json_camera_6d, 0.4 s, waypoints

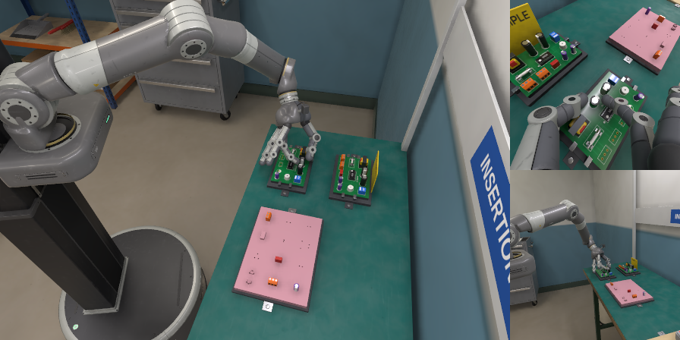R 151 -44 1068, 23 97 6, -94 24 -26, 23, tips 0 -24 176, 30 123 159, 0 22 178, -30 125 157. Camera 811, -4 -69 -73
{"arm": {"position": [0.151, -0.044, 1.068], "rotation": [0.265, -0.008, -0.964, -0.936, 0.239, -0.259], "gripper": 0.023, "thumb": [0.000, -0.024, 0.176], "index": [0.030, 0.123, 0.159], "middle": [0.000, 0.022, 0.178], "ring": [-0.030, 0.125, 0.157]}}

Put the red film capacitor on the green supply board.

{"arm": {"position": [0.150, -0.059, 1.051], "rotation": [0.262, -0.007, -0.965, -0.937, 0.236, -0.256], "gripper": 0.023, "thumb": [0.000, -0.024, 0.176], "index": [0.030, 0.125, 0.157], "middle": [0.000, 0.021, 0.178], "ring": [-0.030, 0.125, 0.157]}}
